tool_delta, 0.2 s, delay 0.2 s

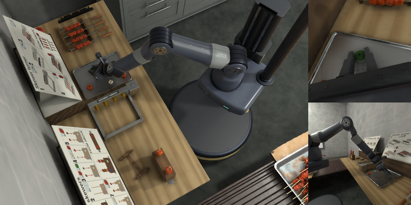R -307 1599 870, -64 68 37, 50 0 87, 24. Base. Camera 1621, 1 92 39, 100 -2 0

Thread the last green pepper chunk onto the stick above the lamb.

R503500498500500500492 B500500500
